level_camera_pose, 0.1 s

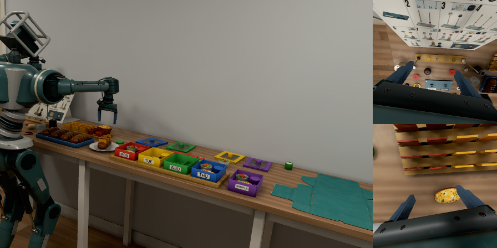R -486 506 2048, -1 100 -2, -97 -1 25, 102. L -1076 306 2279, 0 100 0, 82 0 -57, 102. Base. Camera 585, 2 23 97, 100 -10 0
R379626762499600498403499525102 L231577820500600500582500443102 B500500500

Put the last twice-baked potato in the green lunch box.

R375628770499600500403499525102 L231576820
